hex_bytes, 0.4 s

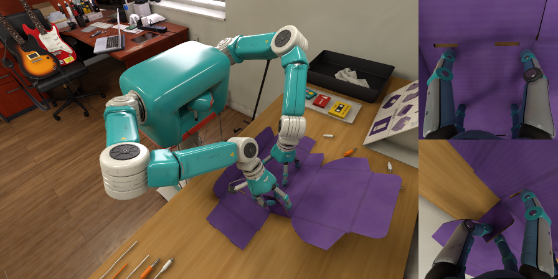R 161 599 279, 47 81 -35, 63 -3 78, 0, tips 0 1 116, 72 0 123, 0 12 121, -47 0 123. L 227 659 451, 0 100 0, 100 0 5, 126, tips 0 73 123, 73 0 123, 0 -73 123, -73 0 123. Base. Camera 672, -4 73 68, 100 6 0

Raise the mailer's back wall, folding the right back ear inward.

8F488E79CA367AFB18FFF800800800800800800800800800800800800800800800800800800114800800800800800800800800800800800800800800800
